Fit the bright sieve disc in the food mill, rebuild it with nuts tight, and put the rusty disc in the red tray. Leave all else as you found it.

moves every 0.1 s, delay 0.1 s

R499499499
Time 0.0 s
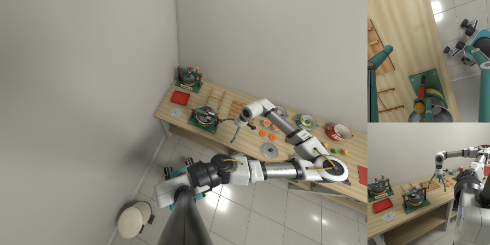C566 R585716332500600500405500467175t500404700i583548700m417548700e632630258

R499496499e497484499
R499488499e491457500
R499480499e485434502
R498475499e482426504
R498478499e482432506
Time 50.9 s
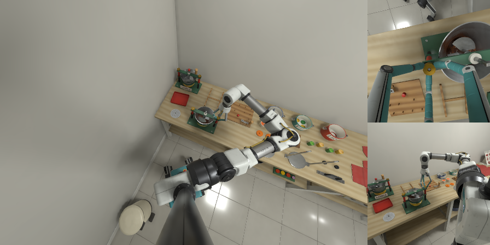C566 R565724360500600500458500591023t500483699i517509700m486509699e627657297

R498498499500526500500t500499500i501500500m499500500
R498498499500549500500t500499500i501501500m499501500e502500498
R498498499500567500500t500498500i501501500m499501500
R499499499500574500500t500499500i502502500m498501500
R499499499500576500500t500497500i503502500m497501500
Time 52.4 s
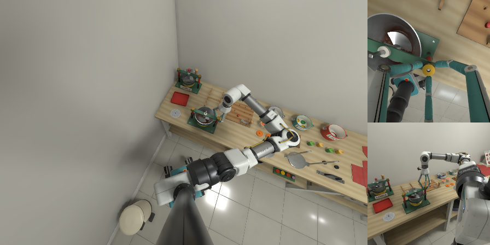C566 R565724361500600500578501438034t500477700i521511700m480511699e627657297

R499498499500576500500
R499499498500576500500
R499499498500576500500
R499499499500575500500e501499499
R499499499500571500500
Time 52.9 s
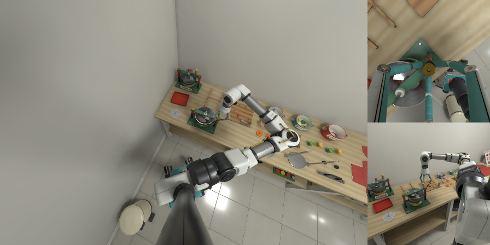C566 R565724360500600500478500403034t500477700i521511700m480511699e627658297

R499499499500551500500
R499498499500527500500
hold
hold
hold
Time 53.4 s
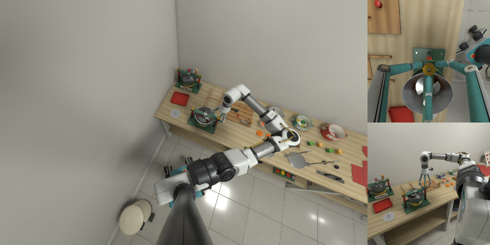C566 R565724361500600500422500437034t500477700i521511700m480511699e627657297

Rt500508500i493496500m507496500
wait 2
Rt500505499i492496498m507496499
Rt500507498i488494497m510495498
Rt500509497i484492495m513493497
Rt500511496i481491494m515492496
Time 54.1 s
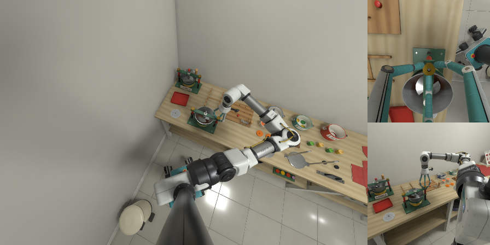C566 R565724361500600500422500437024t500483700i517509701m484509701e627657297

Rt500512495i478490492m518490494
Rt500514495i476488490m520489492
hold
R499499499
Rt500502500i496497499m503498498
Rt500503500i494496498m505496497
Rt500505500i492494497m508495496
Rt500508500i488492496m511493496
Rt500510499i485491495m514492496
R500500499t500512497i481490493m517490495
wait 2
Rt500502498i495498499m504497499
R499500499t500503496i493497498m506495498
Rt500504495i490496497m509493497
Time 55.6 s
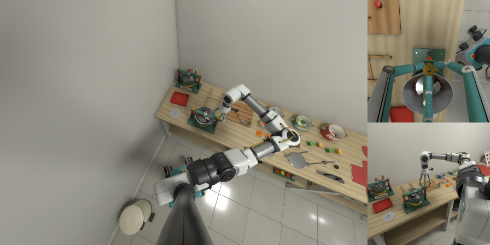C566 R565724361500600500422500437024t500483701i517509700m484510700e627657297

R499500499500487500500t500506496i486494496m512492496
R499499499500463500500t500508497i483492495m515490495
R499499499500441500500t500511499i481491494m517489494
R499499500500429500500
R499499500500426500500
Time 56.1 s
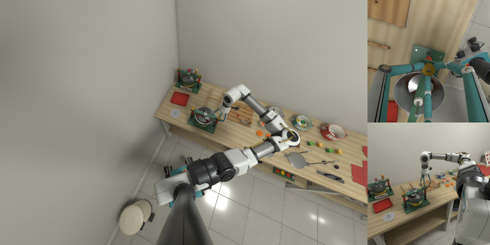C566 R565724361500600500447500415024t500482698i515510700m482507700e627657297

R499499499501425500500t500503500i499497499m506501499
R499499499501424500500t500504500i498494498m510501498
R499500498501424500500t500506501i497492498m515501497
R499500498500424499500t500508500i493491497m518499496
R499499499500424499500t500511498i490492497m520496494e502500498
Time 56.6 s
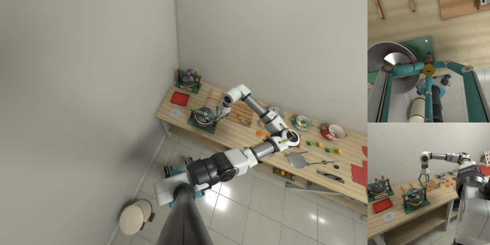C566 R565724361499600500552501415024t500482701i517508700m484510701e627658297

R500499499500424499500t500512495i486495496m520492493
R501499499500424500500
R501499500500424500500
R501499500500424500500
R501499500500425500500
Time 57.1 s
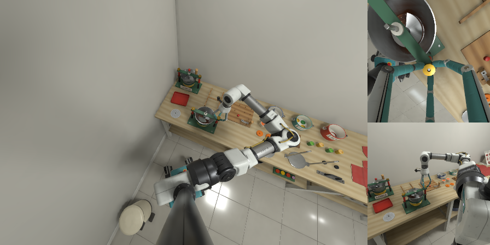C566 R565724360500600500600500510023t500483700i518506700m487512700e628657297

R500499500500425500500t500503499i492504499m499492499
R500499500500425500500t500505498i488506498m499488498
R500499500500424500500t500507497i484507497m500485497
R501499499500424500500t500511496i484503496m506487496e501500499
R501499499500424500500t500514495i486497496m512492495
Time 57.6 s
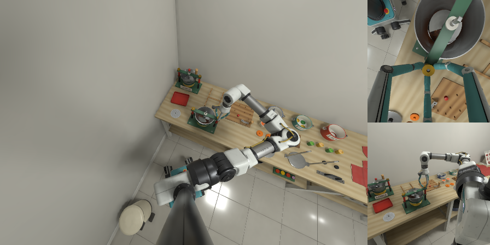C566 R565724361500600500535501594025t500481700i513513700m481505700e628657297

R501495500500438500500t500515495i491488496m517502496
R500488501501461500500
R501479501501490500500t500501501i507487500m506512501
R502472501501513500500t500501502i506480498m508516501
R509474503500532500500i502475496m509518501
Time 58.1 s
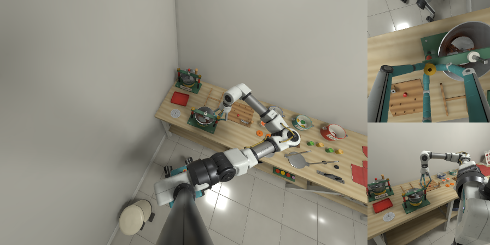C566 R566721361500600499460500591023t500484699i515515701m485504699e627657297

R521485506500547500500t500506500i494476493m507511500
R534501510500556500500t500506499i488491495m498495500
R544516513500561500500t500501499i494511501m494488500e503526484
R546526514500560499500t500498499i499518504m494488500
R533523509500543499500i502514504
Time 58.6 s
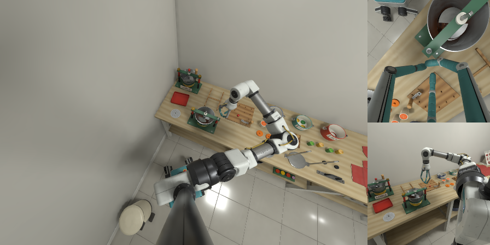C566 R576717364499600500523500597016t500488700i511493696m490513700e628662294

R517512504t500498500i502507502
hold
hold
R499498498500500500500
hold
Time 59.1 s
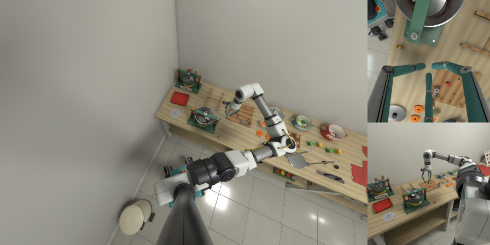C566 R584723367500600500558500582018t500485700i513507699m487508700e628666291

hold
R499499499
hold
hold
hold
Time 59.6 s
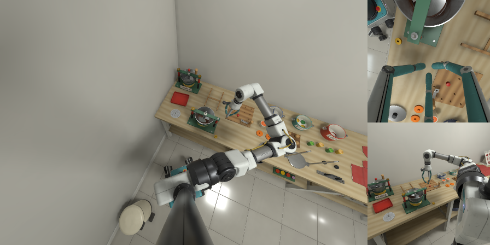C566 R584723367499600500558501582018t500485700i513507699m487508700e628666291

hold
hold
hold
R493492488500499499500t500496500i504502500m497502500
R486487476501497499500t500490500i509505500m492504500
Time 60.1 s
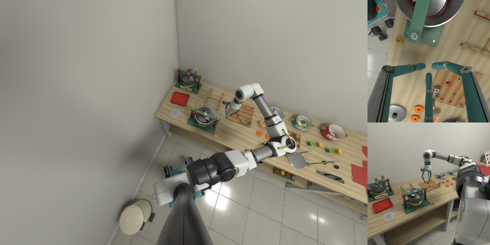C566 R584723367499600500558501582018t500485700i513507699m487508700e628667291

R477483460501496499500t500490500i509506500m491505500
R472486450500496500500i506504500e503518479
R471499447500496500500e504513475
R473515450499496500500e505510472
R475533453499496500500e503516470
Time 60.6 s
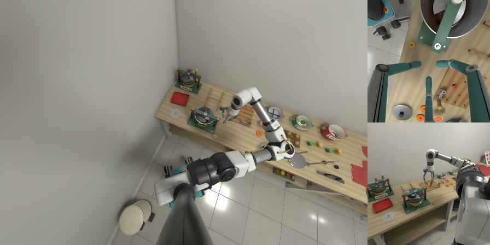C566 R576719352500600501554499584039t500474700i523513700m478513700e629672285

R476545456499497500500e501521469
R481552466499497501500e499522471
R488555479500496501500e498518475
R494561490500496501500e497518479
R498565496500496500500e496518484
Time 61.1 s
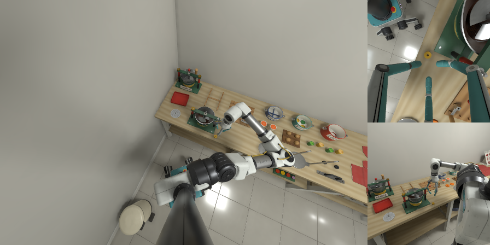C566 R567738336500600500549500587040t500474700i523513700m477513700e630678275

R499558498500496500500
R499545499500496500500
R499526499
hold
hold
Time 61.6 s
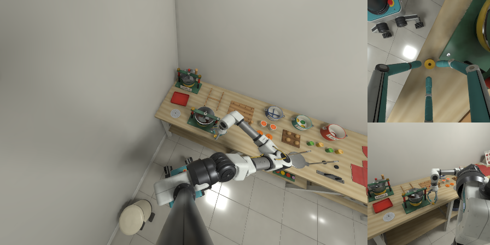C566 R567761335500600499544501590040t500474700i523513700m477513700e629683272

hold
hold
hold
R499509500501500500500
R499517501
R499522501
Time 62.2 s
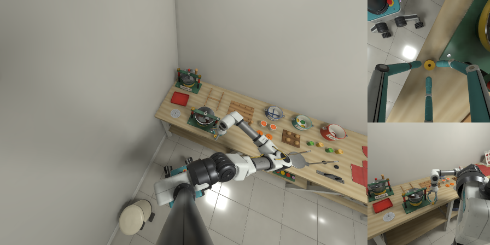C566 R567762335500600500544500590040t500474700i523513700m477513700e629683271

R499517501
R499510500
hold
Ri505503502
Ri506503502
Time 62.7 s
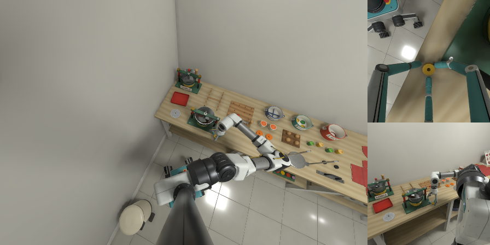C566 R567768336500600501544499590037t500474700i518511698m477513700e628684272

Ri507504503
Rt500511500i501500502m509494500
R499501500i491494503
Ri488493503
Rt500505499i488493503m506497499
